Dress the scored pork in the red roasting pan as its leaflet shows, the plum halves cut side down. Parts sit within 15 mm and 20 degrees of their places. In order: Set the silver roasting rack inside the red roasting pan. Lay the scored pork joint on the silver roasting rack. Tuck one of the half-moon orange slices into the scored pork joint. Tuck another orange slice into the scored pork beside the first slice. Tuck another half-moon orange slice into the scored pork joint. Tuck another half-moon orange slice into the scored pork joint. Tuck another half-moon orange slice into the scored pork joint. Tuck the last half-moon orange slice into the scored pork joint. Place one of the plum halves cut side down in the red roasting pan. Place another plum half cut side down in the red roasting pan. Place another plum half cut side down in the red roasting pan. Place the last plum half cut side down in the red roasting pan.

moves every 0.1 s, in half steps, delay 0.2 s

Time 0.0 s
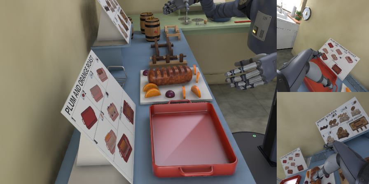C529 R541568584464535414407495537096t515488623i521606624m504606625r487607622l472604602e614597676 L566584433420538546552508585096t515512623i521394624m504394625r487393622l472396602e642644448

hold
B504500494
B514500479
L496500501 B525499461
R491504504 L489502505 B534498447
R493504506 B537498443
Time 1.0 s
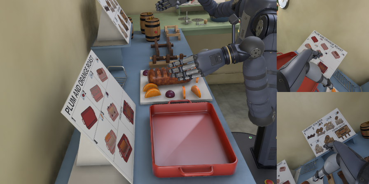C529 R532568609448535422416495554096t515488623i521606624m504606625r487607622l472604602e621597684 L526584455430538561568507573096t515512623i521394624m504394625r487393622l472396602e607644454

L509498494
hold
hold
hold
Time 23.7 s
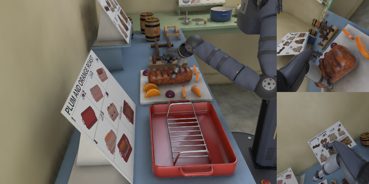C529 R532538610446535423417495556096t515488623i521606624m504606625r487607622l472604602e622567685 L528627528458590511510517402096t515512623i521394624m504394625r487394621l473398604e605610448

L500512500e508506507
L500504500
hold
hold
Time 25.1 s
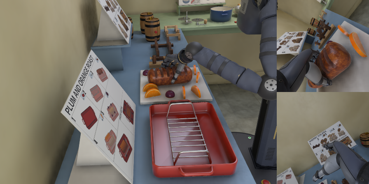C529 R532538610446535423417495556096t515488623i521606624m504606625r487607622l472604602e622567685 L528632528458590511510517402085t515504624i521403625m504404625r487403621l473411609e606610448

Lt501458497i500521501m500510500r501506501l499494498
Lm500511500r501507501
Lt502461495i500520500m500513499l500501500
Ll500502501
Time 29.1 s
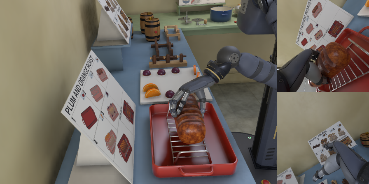C529 R532538610446535423417495556096t515488623i521606624m504606625r487607622l472604602e622567685 L530618425484590460599517500075t516498625i521408625m504407625r488406621l472411609e635608447

hold
hold
hold
L503492503
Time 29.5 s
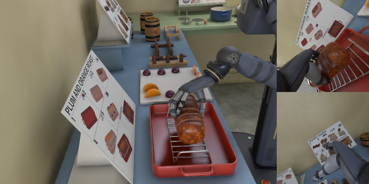C529 R532538610446535423417495556096t515488623i521606624m504606625r487607622l472604602e622567685 L530618425484590460599517499075t516498625i521408625m504407625r488406621l472411609e635608447

hold
L505490505
hold
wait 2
L500504502
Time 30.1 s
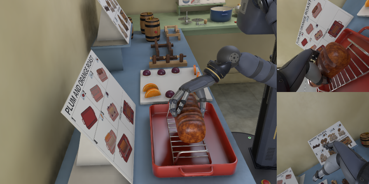C529 R532538610446535423417495556096t515488623i521606624m504606625r487607622l472604602e622567685 L531618426484590460599517500075t516498625i521408625m504407625r488406621l472411609e635608447

L500516502
L500530502
L498536502498498500500
L498532502
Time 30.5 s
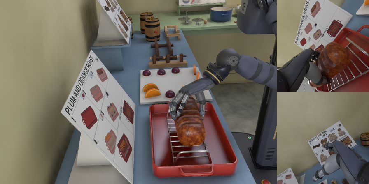C529 R532538610446535423417495556096t515488623i521606624m504606625r487607622l472604602e622567685 L530623425484590460599517500075t516498625i521408625m504407625r488406621l472411609e636609449

L500520502
L503512503
L503508503
hold
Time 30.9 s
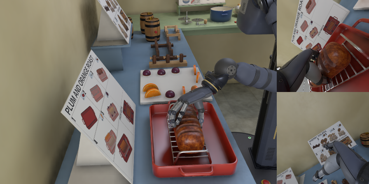C529 R532538610446535423417495556096t515488623i521606624m504606625r487607622l472604602e622567685 L530630425485590459599517500075t516498625i521408625m504407625r488406621l472411609e638611452

L502494502
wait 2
L500500502t498481500i500509501m501505500r500504501
Lt501500500i500501500m500501500r500501500
Lt500501500i500498500m500498500r500498500l500499500
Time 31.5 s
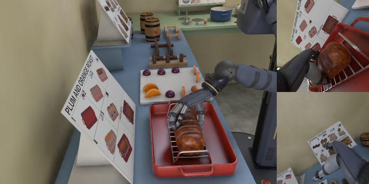C529 R532538610446535423417495556096t515488623i521606624m504606625r487607622l472604602e622567685 L530631425485590459599517500076t515498624i521408625m504407625r488406621l472411609e638611452

L502500502t500502500i500497500m500497500r500497500l500497499
Lt500502500i500496500m500496500r500496500l500496499
Lt500506500i500493500m500492500r500493500l500490496
Lt500512498i500489498m499487499r500490500l500491496
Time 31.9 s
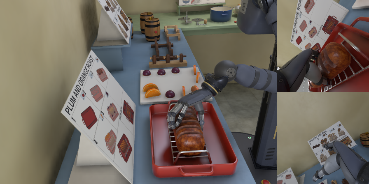C529 R532538610446535423417495556096t515488623i521606624m504606625r487607622l472604602e622567685 L530631426485590459599517500083t515502624i521405625m505404625r488403621l472410609e638611452

Lt500509499i500490498m499491500r500492500l500490495
Lt500504499i500495498r500496500l500493496
Li500499500
L500494500i500502501m500501500
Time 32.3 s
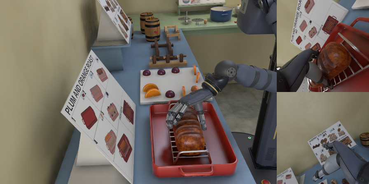C529 R532538610446535423417495556096t515488623i521606624m504606625r487607622l472604602e622567685 L530631426485590459599517500096t515513623i521392623m504393625r487393621l472399604e638611452

L500482500
L500466500
L500452500
L500450500
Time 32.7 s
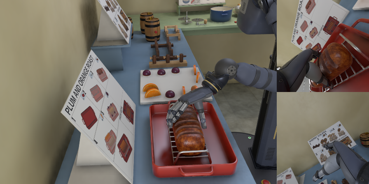C529 R532538610446535423417495556096t515488623i521606624m504606625r487607622l472604602e622567685 L530627426485590459599517500096t515512623i521394624m504394625r487393621l473398603e637611451

L502460500
L500474500
L500488500
hold
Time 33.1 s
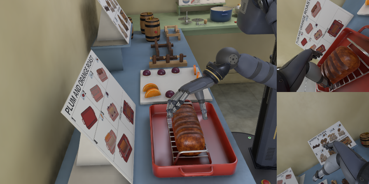C529 R532538610446535423417495556096t515488623i521606624m504606625r487607622l472604602e622567685 L530619426485590459599517500096t515512623i521394624m504394625r487393621l473398603e635609448

hold
hold
hold
L498502498
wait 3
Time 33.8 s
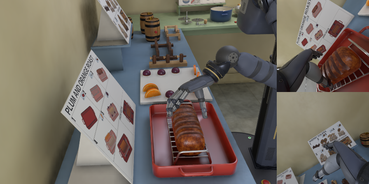C529 R532538610446535423417495556096t515488623i521606624m504606625r487607622l472604602e622567685 L530618425485590459599517500096t515512623i521394624m504394625r487393621l473398603e635609447

Lm500501500
Li498500500m500515500r500509501l499499500
Li496500500m501547485r500533497l501519506
Li495500500m502556465r501561474l505550497
Li496500500m502544453r502556449l507562471
Lm502519463r500533452l505543452
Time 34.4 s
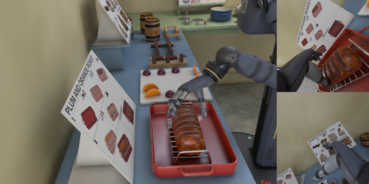C529 R532538610446535423417495556096t515488623i521606624m504606625r487607622l472604602e622567685 L530618425485590459599517500087t515512623i519394624m504425620r488414621l473408607e634609447

Lr501508469l501515462
Lm500501494r501501493l500500481
Lr501500498l501500497
Lr500500498l501500498
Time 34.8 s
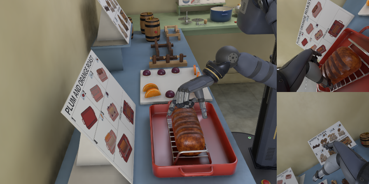C529 R532538610446535423417495556096t515488623i521606624m504606625r487607622l472604602e622567685 L530618425485590459599517500072t515512623i516395624m506456576r490460569l478462564e634609447

Lr500499497l501500498
Lr500500498
Lr500500499
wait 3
L501486504t499492502i499513502
L505474513500504500500t499488502i499517502
L510470528500514502500t500486501i500515501
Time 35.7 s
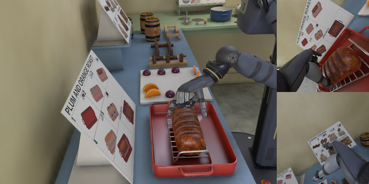C529 R532538610446535423417495556096t515488623i521606624m504606625r487607622l472604602e622567685 L530618426485590459599517500072t515512623i516395624m506456575r490460567l479461560e634608447

L517478541498526502500t500489500i500510500
L517486539498534502500t500491499i500510499e535484492
L515492531498536500500t500490500i500511500e534478488
L512496528498538500500t500488500i500512500e533474484
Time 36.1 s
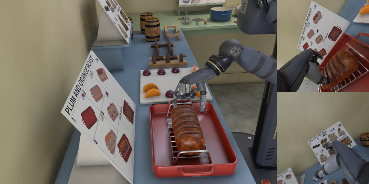C529 R532538610446535423417495556096t515488623i521606624m504606625r487607622l472604602e622567685 L532613431480589460598518490049t515498625i515412626m506456575r490460567l479461560e637607445

L512496526498538502500t500488500i500512500
L512498526498538502500t500490500i500512500
L512498526498538500500t500491500i500505500
L512498526498538500500t500491500i500505500
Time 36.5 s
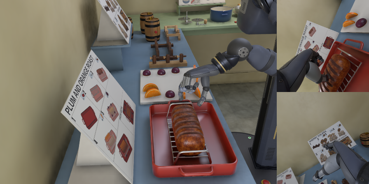C529 R532538610446535423417495556096t515488623i521606624m504606625r487607622l472604602e622567685 L535612438467588467590519460027t515484625i515428625m506456575r490460567l479461560e646600441

L510500526498538502500t500499499i500505499m500500499
L510500525498536502500t501488497i502517496m500500497r500499498l500500498
L512500524498536500500t500498500i500501500m500500499r500499500l500500499
L512500526498538500500t501487497i501509497m500500499r500499498l500500499
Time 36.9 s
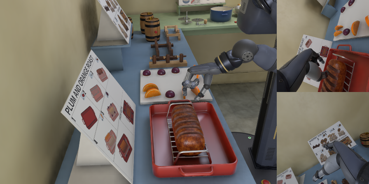C529 R532538610446535423417495556096t515488623i521606624m504606625r487607622l472604602e622567685 L537611445458587476575519436015t515476624i515435625m506456574r490460567l479461560e649594437

L510502526500538502500t500503501i499492502m500500502r500500501l500500501
L510502525500538502500t500501501
L510502525498538500500
L510502525498538500500
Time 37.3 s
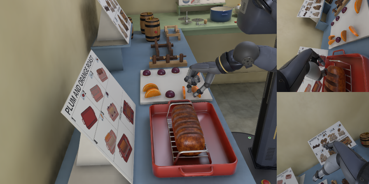C529 R532538610446535423417495556096t515488623i521606624m504606625r487607622l472604602e622567685 L538611450452587486557519420003t516467622i516442623m506456573r490459565l479461559e649591435

L510502526498538502500
L510502526498536502500
L510500526498536500500
L510502525498538500500
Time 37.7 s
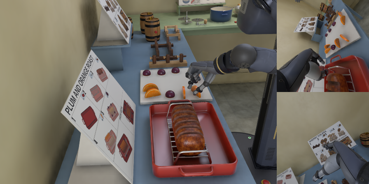C529 R532538610446535423417495556096t515488623i521606624m504606625r487607622l472604602e622567685 L541612457449586501529518406011t515472624i516435625m506456575r490460566l479461560e646589432

L510502525498538500500
L508502525498538500500
L508502525498536502500
L508502525498536502500
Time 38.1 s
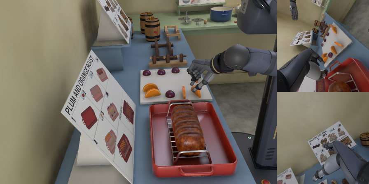C529 R532538610446535423417495556096t515488623i521606624m504606625r487607622l472604602e622567685 L543612463450586513502516401011t515472624i516435625m506456575r490460566l479461560e640587428

L508502527498538500500
L508502527498538500500
L508502525498536500500
L508502525498536502500
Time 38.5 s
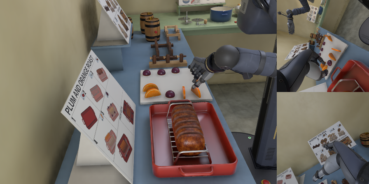C529 R532538610446535423417495556096t515488623i521606624m504606625r487607622l472604602e622567685 L545612469454585526474515405011t515472624i516435625m506456575r490460566l479461560e632585425

L508502525498538502500e459476482
L508504525498538500500e457472481
L508504527496538501500e455474483
L508502527498536502500e454476488
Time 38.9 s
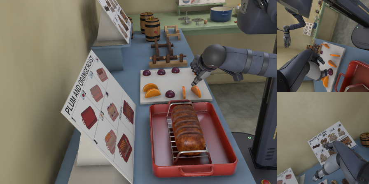C529 R532538610446535423417495556096t515488623i521606624m504606625r487607622l472604602e622566685 L547613475462585536448513415011t515472624i516435625m506456575r490460566l479461560e623580422

L508502525498536502500e453476490
L508504525498538500500
L506504527498538500500
L506504527498536502500
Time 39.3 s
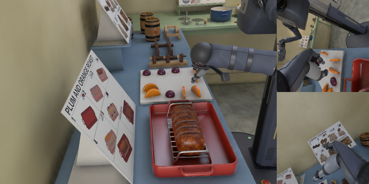C529 R532538610446535423417495556096t515488623i521606624m504606625r487607622l472604602e622567685 L549614481472585544427511432011t515472624i516435625m506456575r490460566l479461560e613575419

L507504529498536502500
L510508535498536500500
L511512539498534500500
L509518533498524500500
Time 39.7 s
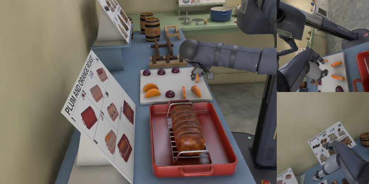C529 R532538610446535423417495556096t515488623i521606624m504606625r487607622l472604602e622567685 L551615487484586549411509455011t515472624i516435625m506456575r490460566l479461560e603577422

L507520521
L504516509500502500500
hold
L500502500
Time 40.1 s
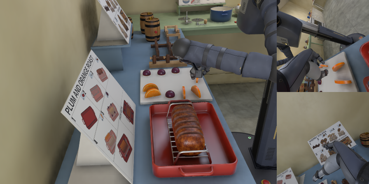C529 R532538610446535423417495556096t515488623i521606624m504606625r487607622l472604602e622567685 L552618493491586549406508468011t515472624i516435625m506456575r490460566l479461560e599582425

hold
hold
hold
hold
L498510502
